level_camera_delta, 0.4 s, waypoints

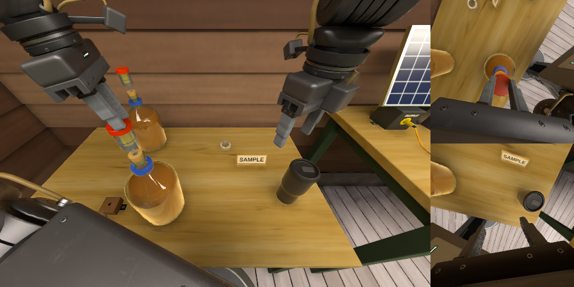R 163 193 225, 0 100 1, 88 -1 47, 70. L -190 162 238, 19 98 6, 26 0 -96, 27. Base. Camera 1328, 0 70 72, 100 0 0

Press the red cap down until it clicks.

R500500500 L500516500500500500500 B500500500
